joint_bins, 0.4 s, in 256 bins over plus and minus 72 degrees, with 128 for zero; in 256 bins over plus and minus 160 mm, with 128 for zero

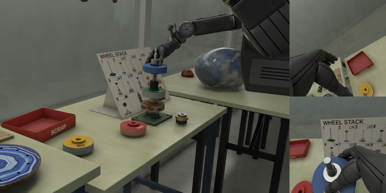R joints 42 93 -54 106 96 -35 57, 487 -403 977, 15 65 -74, 85 -47 -24, 69, tips 10 -1 106, 17 80 106, 3 83 105, -11 80 102, -23 80 90. L joints 136 3 -117 73 -72 68 -115, 566 -52 1225, 0 0 -100, -100 0 0, 81, tips 13 10 103, 18 -89 104, 3 -90 105, -11 -90 102, -24 -88 86. Torso joints 725. Base. Camera 112 876 1207, 29 -92 -27, -95 -31 5

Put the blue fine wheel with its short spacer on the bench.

138 128 143 126 135 104 127 173 128 128 128 128 128 128 128 128 128 128 128 128 128 128 128 128 128 128 128 128 128 128 255 128 128 128 128 128 128 128 128 128 128 128 128 128 128 128 128 128 128 128
